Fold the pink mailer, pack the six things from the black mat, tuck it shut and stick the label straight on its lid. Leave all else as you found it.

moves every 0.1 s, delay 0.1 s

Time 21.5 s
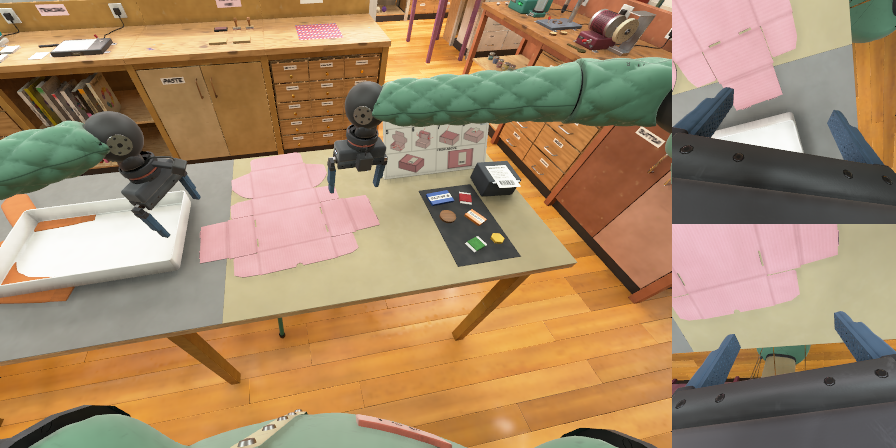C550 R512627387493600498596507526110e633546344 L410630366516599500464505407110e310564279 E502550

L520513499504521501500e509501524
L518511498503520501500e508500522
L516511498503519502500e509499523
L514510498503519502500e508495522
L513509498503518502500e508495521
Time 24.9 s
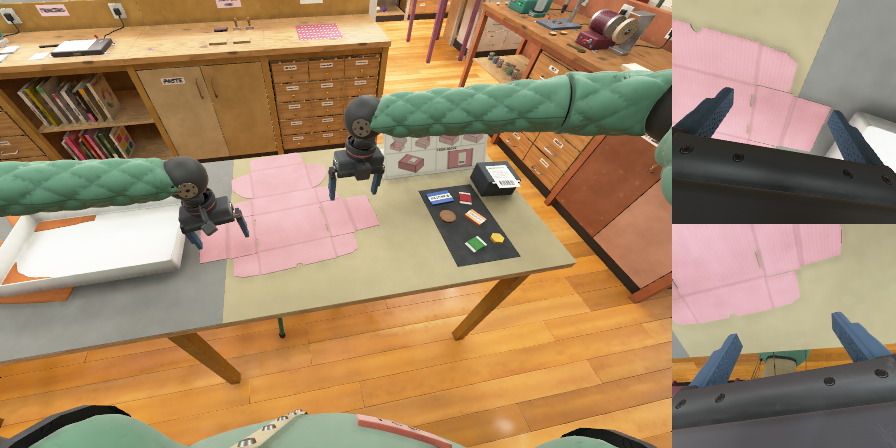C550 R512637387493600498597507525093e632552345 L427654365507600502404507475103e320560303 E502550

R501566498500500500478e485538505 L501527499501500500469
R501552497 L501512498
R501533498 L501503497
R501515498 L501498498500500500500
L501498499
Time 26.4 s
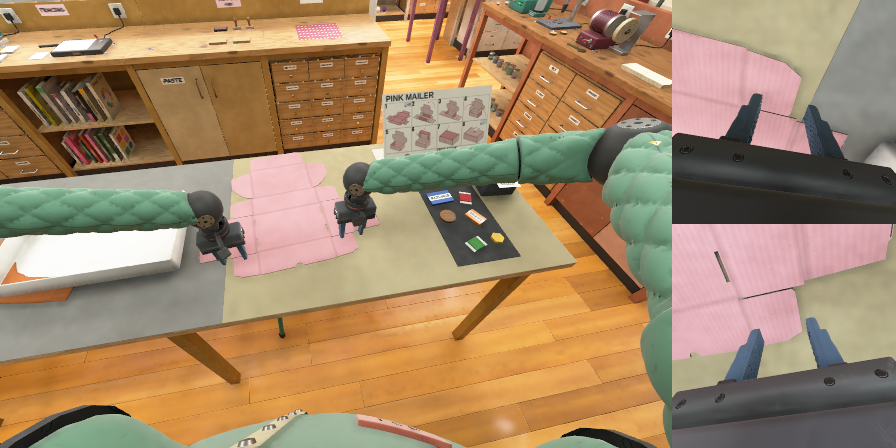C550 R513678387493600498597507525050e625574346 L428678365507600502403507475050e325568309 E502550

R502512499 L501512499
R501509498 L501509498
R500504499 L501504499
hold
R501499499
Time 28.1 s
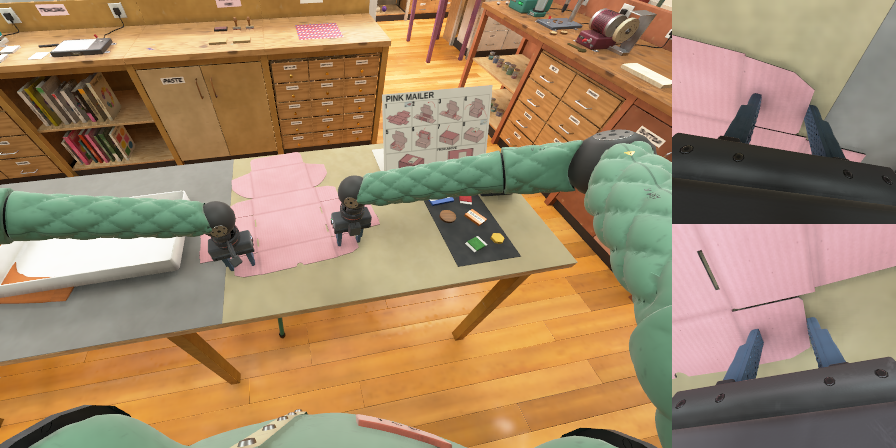C550 R511686386497600499597503525051e621579347 L431686366504600501403505475051e329572314 E502550

R497490497502500492500e480489512 L505489500498500508500
R495486497503500491500 L506486500497500510500
R494485497503500491500 L508485500497500510500
R492484497502499491500 L510485500498500509500e519495525
R491485496501499493500 L511485501499500506500
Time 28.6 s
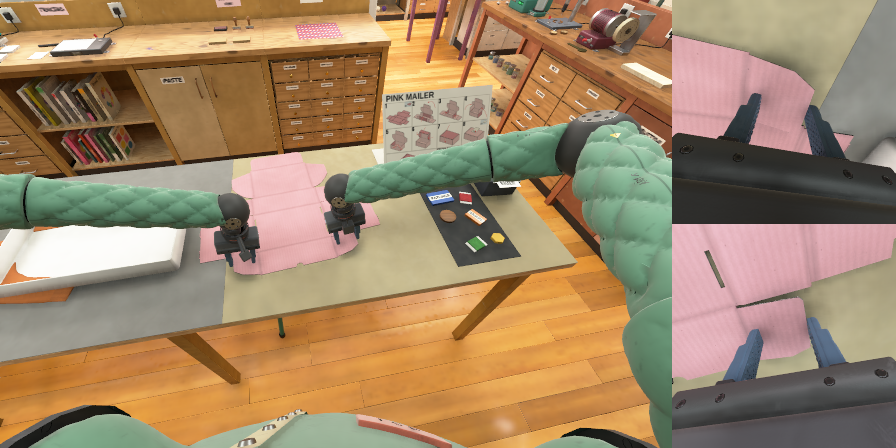C550 R510681386513599503596487524052e614573351 L432681366487599497404487475052e334571321 E502550

R492487496501500497500 L510487501499501503500
R503493499499500505500 L499493499501501495500
R514500502496500514500 L488500495504500487500
R517509503494500522500 L485509494506500479500
R511513501493500526500e543528473 L492513495507500476500
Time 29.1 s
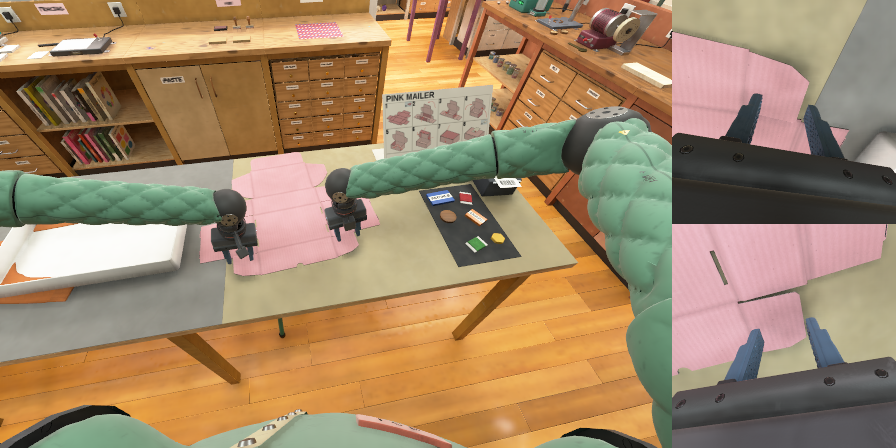C550 R511678386507600501597493525050e616571350 L430678365494600498403493475050e333569319 E502550

R502514499494500525500 L499515498505500482500
R494509499495500521500 L505512501503500491500
R489499498497500513500 L506507502
R487489497498500507500 L503503501
R485481494
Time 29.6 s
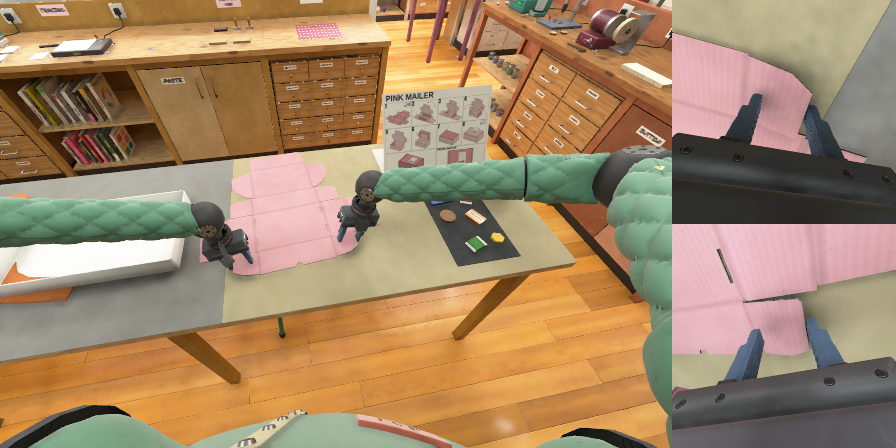C550 R509682386473596493593528524051e631582340 L430684366515599504404515476051e324571308 E502550

R483478493500500501500
R476480491500500502500e485496510
R471485490499500503500 L502498498500500499500
R468491489499500505500
R468498490498500508500 L502499499501500499500
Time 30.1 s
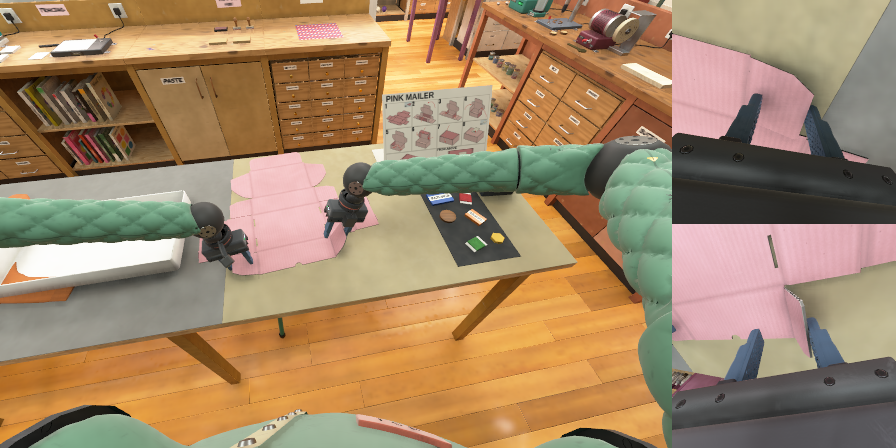C550 R498673383470595492592531523050e627579343 L430685366515599504404516476050e325571308 E502550

R470506490497500510500 L504498500502500494500
R474513492497500510500 L505495500503500490500
R482517493498500508500e488523499 L508490501503500490500
R489517495499500506500 L512484502502500493500e500497501
R495511497 L514480503e504495508
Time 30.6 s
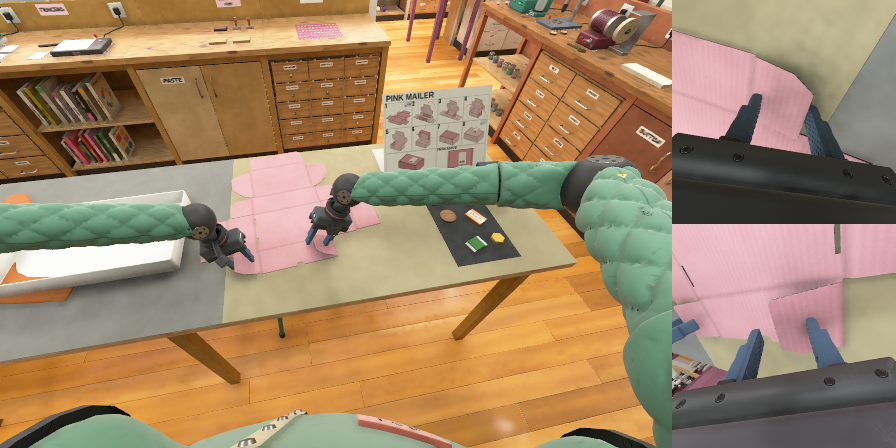C550 R485679380456589488586545522050e622589343 L433682366527596507407528477050e322571304 E502550

L516479503
L523481505501500499500
L530486507501500497500
L535491508501500494500
L535497509502500492500
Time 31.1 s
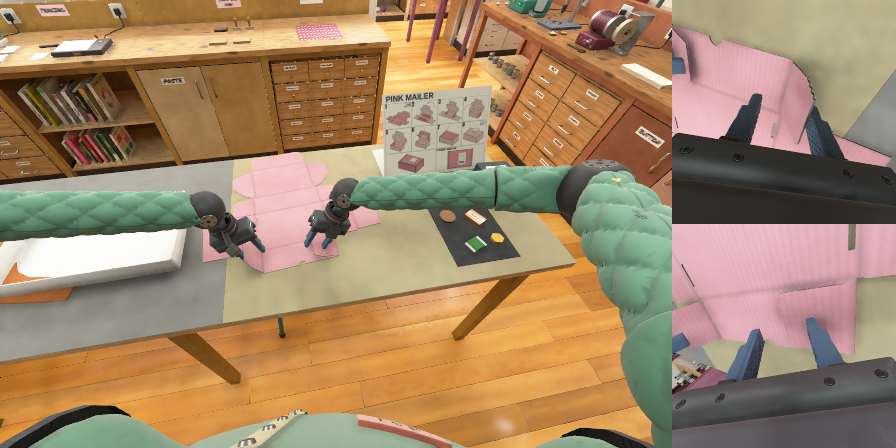C550 R484681380455589488586546522050e621591343 L443674369531595508408532477050e325570308 E502550

L531506507503500491500
L527513506503500491500e513514515
L520517504502500493500
L513517502502500494500
L506512500
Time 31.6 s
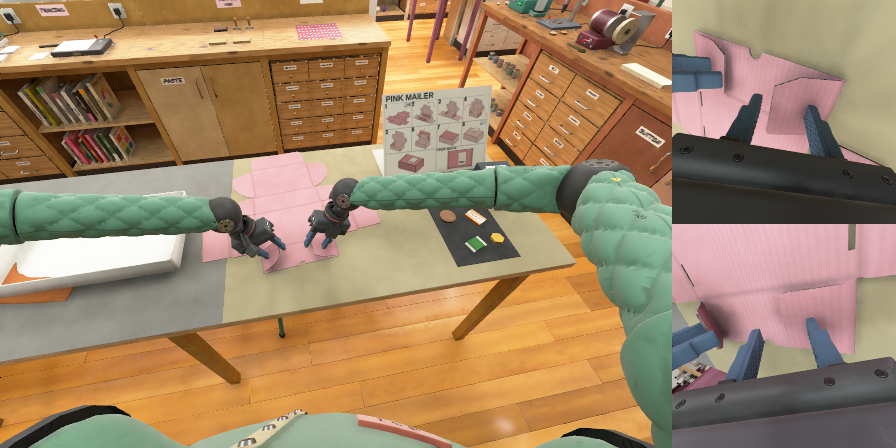C550 R484681380455589488586546522050e621591343 L457679373544589511413545478050e330576315 E502550

R501499499500500500500 L501502499500500500500
R507489501502500495500 L494488497499500506500
R515479503503500489500 L488478495497500511500
R524477505505500483500 L479477492495500517500
R528484509506500480500 L473484494494500520500
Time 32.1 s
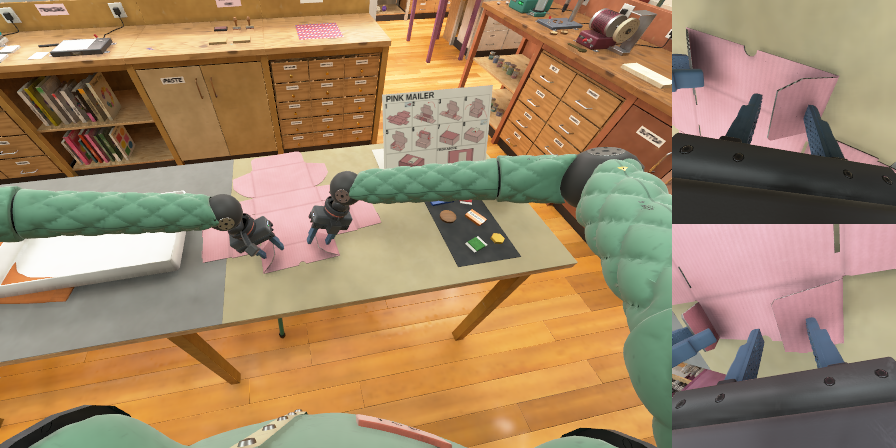C550 R488676380465593491590536523050e621586344 L454676372536593509410537477050e330575315 E502550

R519490526505500483500 L471490513495500518500
R507495545503500487500e466485519 L472495535497500514500e514489522
R501499561502500490500e460491519 L469499551497500510500e516491523
R502501567502500492500e460497516 L464501557498500508500e515494520
R506503568502500495500e463504512 L461502556499500505500e512498515
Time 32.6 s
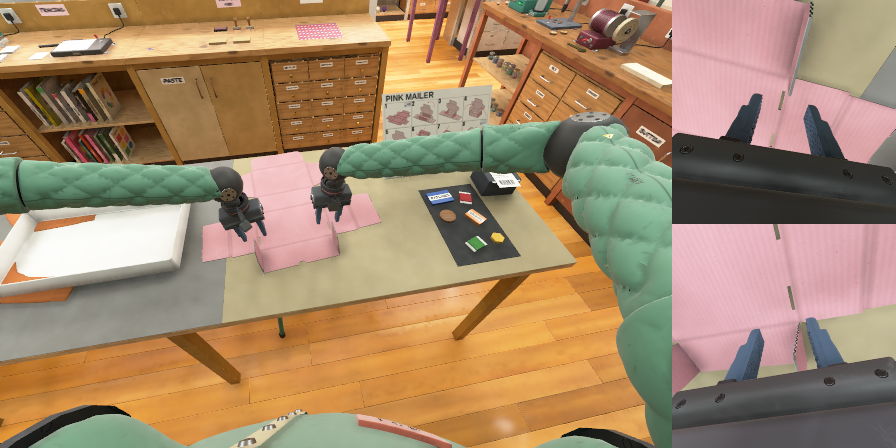C550 R494673401489599496596511524050e610574353 L438673387511599503404512475050e334568322 E502550

R508504566e465509509 L460504553e511502514
R509505565502500499500e463514508 L460504551500500502500
R509505563e459516508 L462504550
R507504549e462514507 L471503539
R506504532 L480503526
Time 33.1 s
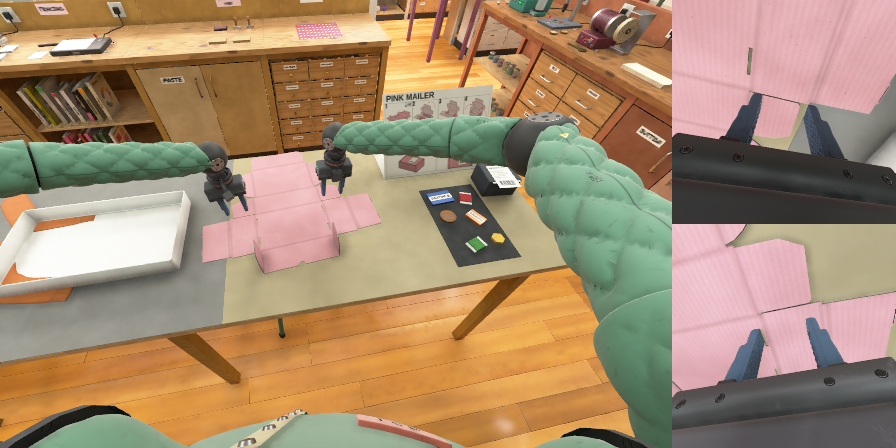C550 R499677435493600497597507525050e595576357 L418677414507600501403507475050e338567326 E502550

R504501515501500499500 L491500512
hold
R501497499
hold
R501500500 L501499499
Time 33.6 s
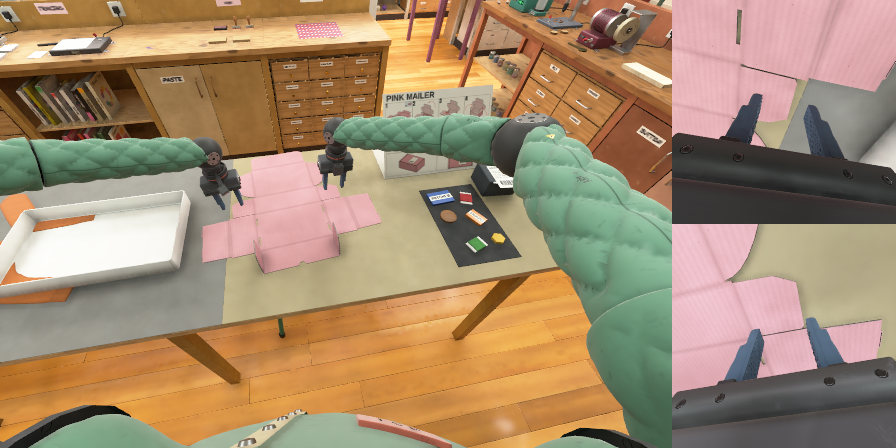C550 R500677440494600498597506525050e590578358 L415677419507600502403507475050e340567327 E502550

R502504502 L502504501
R503509504 L503509503
R503514505500499500500 L505514503500499500500
R503516505 L504516503
R503515503 L503515501
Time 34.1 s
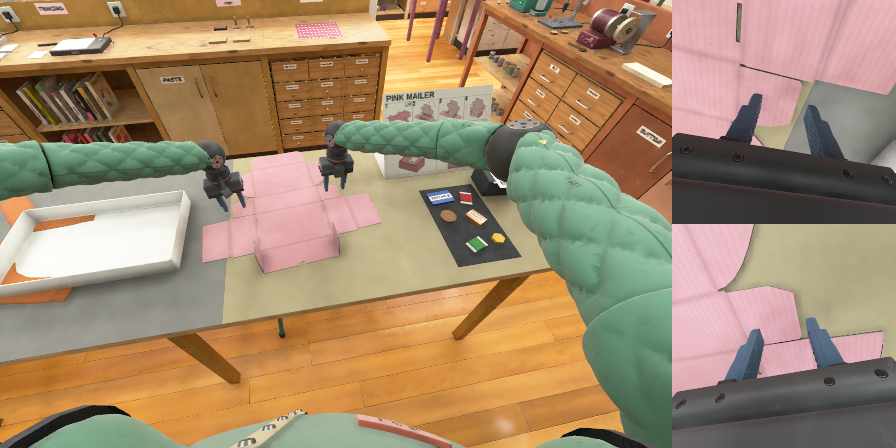C550 R501682443494600498596506525050e588580358 L416682420507600502404507475050e341569329 E502550

R502510500 L502510500
R501504499
R500500498 L502500499
R495500497 L506499500
R491500496 L511499502
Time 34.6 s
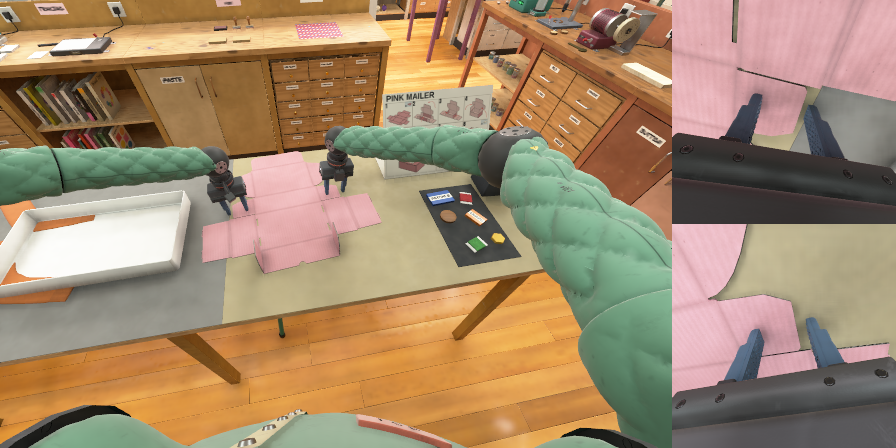C550 R501686444494600498596506526050e586584358 L417686421507600502404507474050e343572330 E502550

R492500496500500500500 L509499502500500501500
R496500497501500499500 L505499501500500502500
R497497498501500497500e481500503 L504496500499500504500
R497494498501500495500 L504493500498500506500
R496490498502499492500 L505489500498500508500e517495517
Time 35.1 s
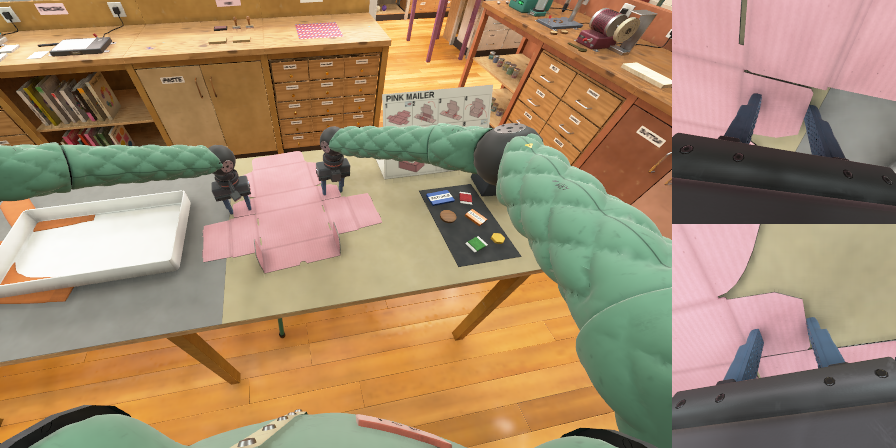C550 R499686443498600499597502525051e583582358 L419686422502600501403502474051e346572333 E502550

R495486497503499490500 L506485500498500509500e520493520
R494484496503500490500 L508483500497500509500
R492484495503500492500 L509484500497500509500
R491485495502500494500 L511484501498500507500
R492486496501500497500 L510486501
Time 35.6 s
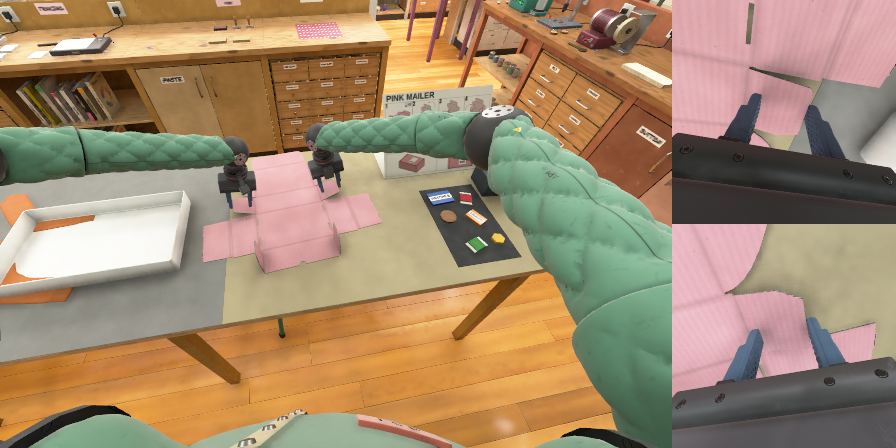C550 R497680442516599504595484525052e577575361 L420680422484599496405484474052e352567339 E502550

R502492499498500504500 L500492499502500495500
R513500502496500513500 L488500495504500487500
R517509502494500521500 L485509494506500479500
R512514501493500525500e525534488 L490513496507500475500
R503515499495500518500e506530492 L500513498507500476500e484521477
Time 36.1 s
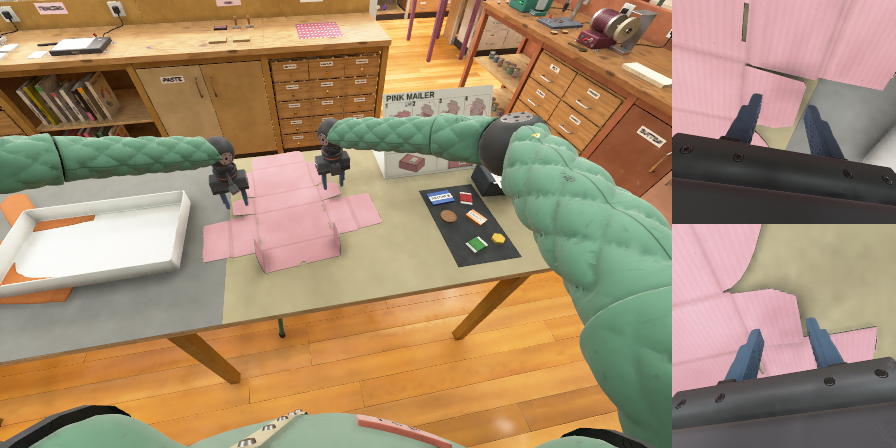C550 R500680443497600498597503526050e584578359 L418680421504600501404504474050e345568332 E502550

R496511498498500508500 L507508501507500480500
R494506497500500503500 L512497503505500487500
L514488504502500494500
L515479504501500498500
L518478503
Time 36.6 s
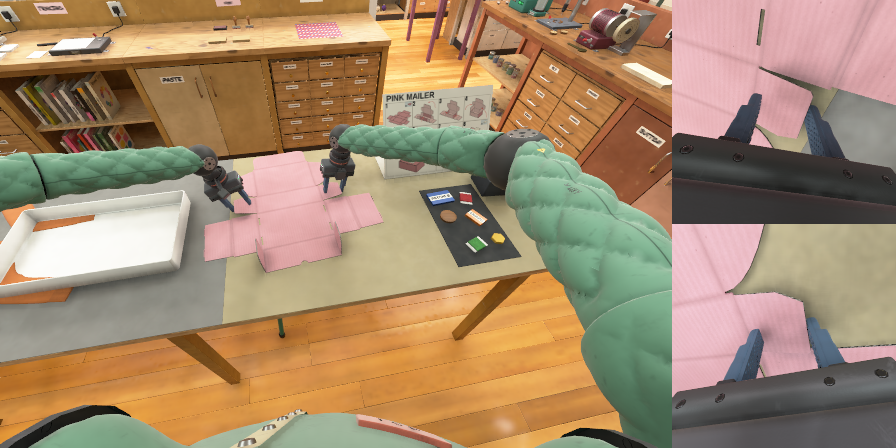C550 R500685443485599496596515525051e589584357 L422681422528596508407529475051e339573324 E502550

R499499498 L525480505501500498500
L531484507501500497500e518503520
L534490509501500495500e519507519
R499498499500500501500 L534496509502500492500e518513516
R499497498498500506500 L531505507503500491500e517518513
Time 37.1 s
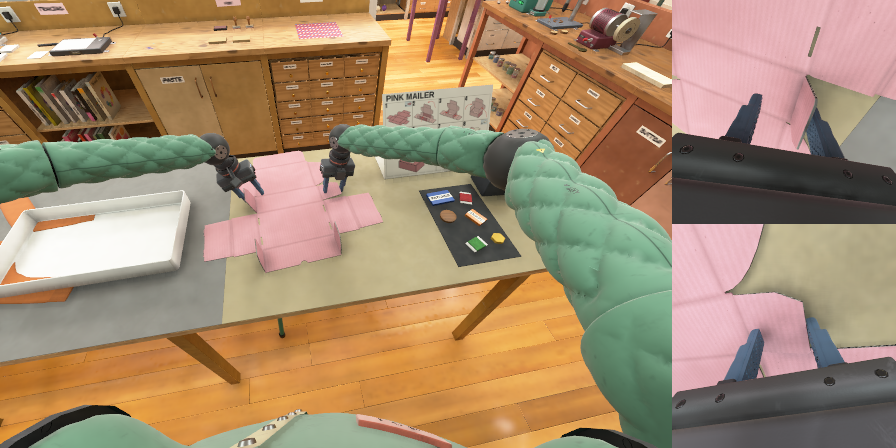C550 R499685443485599496595516525050e588585357 L435673426533594509409534476050e342572329 E502550

R497495497497500510500 L528513505503500491500
R494490496497500510500 L520518504503500492500
R490484496498500507500 L513517503502500494500
R487480495 L506511500
R485478494
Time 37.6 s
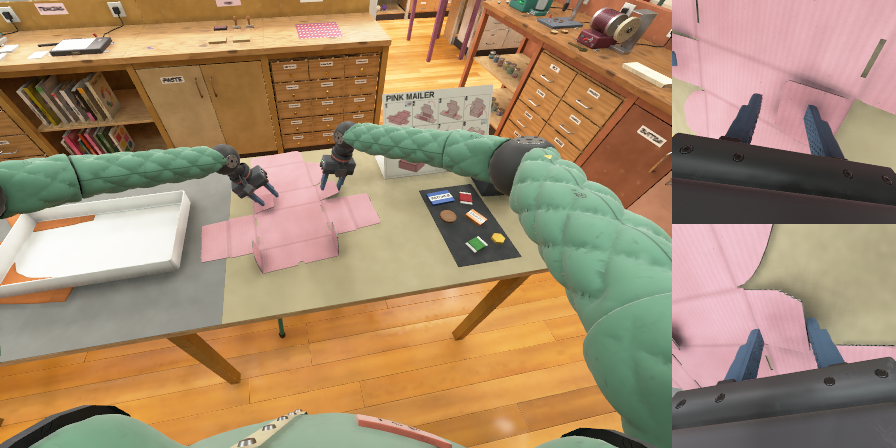C550 R496681442472596492593529524051e591587355 L445681428545589512414546477050e346580331 E502550

R478480492500500502500
R471485490500500503500e479501504
R467491489499500505500e476506503 L502500499
R467497490498500508500
R472507490497500509500
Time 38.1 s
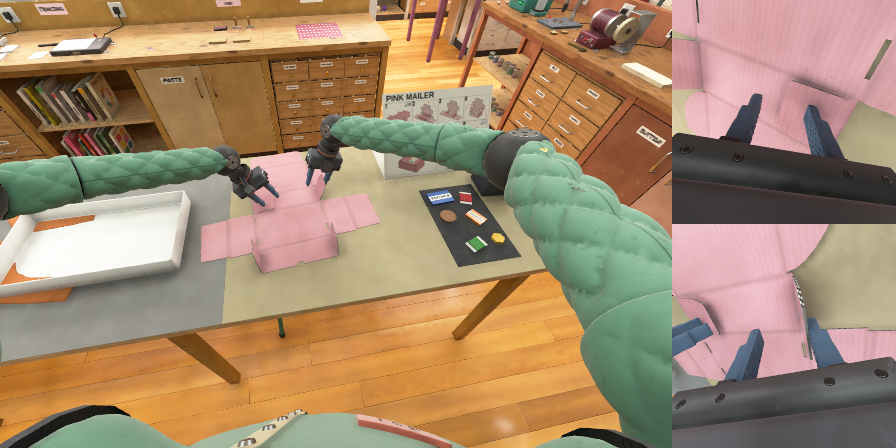C550 R482673439468594491591533524050e588584357 L445681429545589512414547477050e347581331 E502550

R474513491497500510500
R482518493498500508500
R489518495499500506500
R496510497
R499503498
